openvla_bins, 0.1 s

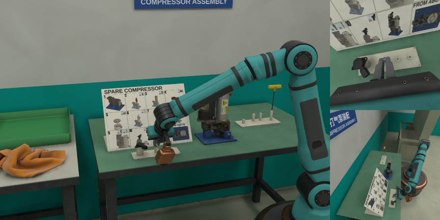R -38 147 1552, -19 56 81, 95 -10 29, 7. Camera 1444, 0 -95 -32

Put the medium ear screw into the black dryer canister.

128 122 127 128 128 128 0
